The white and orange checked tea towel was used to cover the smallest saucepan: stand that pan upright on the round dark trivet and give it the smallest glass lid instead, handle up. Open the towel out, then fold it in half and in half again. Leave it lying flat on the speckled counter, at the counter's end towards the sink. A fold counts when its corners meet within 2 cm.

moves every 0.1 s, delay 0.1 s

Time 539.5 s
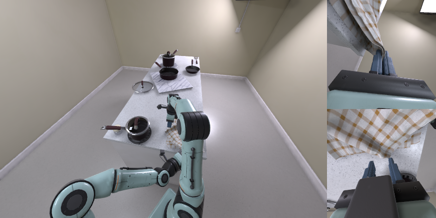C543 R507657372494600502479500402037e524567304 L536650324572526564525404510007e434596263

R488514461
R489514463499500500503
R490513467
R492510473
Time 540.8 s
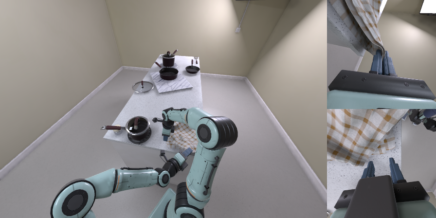C543 R502666354495600501477500403041e535566298 L536650324572526564525404510007e435596263

R499523492499505499500
R499522494
R499520496
R500517499
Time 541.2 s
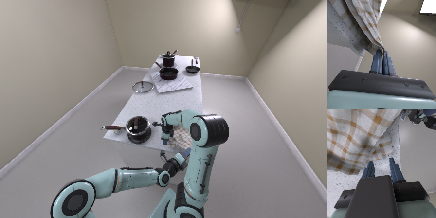C543 R502673351496600500473499404041e529566300 L536650324572526564525404510007e435596263

R501512502
R501507505
R501504507
R501502507e489501503
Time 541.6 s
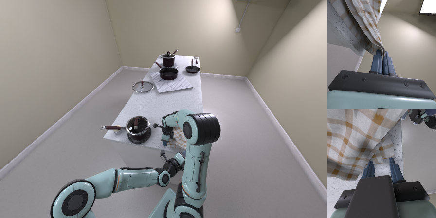C543 R502677352496600500473499404041e525566302 L536650324572526564525404510007e435596263

R501503505
R501504503
R501505502500501500500
hold
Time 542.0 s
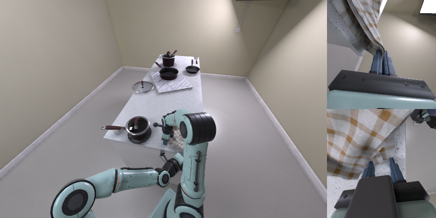C543 R502677354496600501473499404041e523567303 L537650324572526564525404510007e435596264

hold
hold
R501503502500499500491
R501502504501499500490
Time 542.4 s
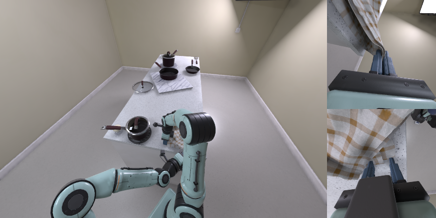C543 R502677354496600501472500404040e523567303 L537650324572526564525404510007e435596264

R501502505501500500492
R502502506501500500490
R502502506500500500492
R502502505
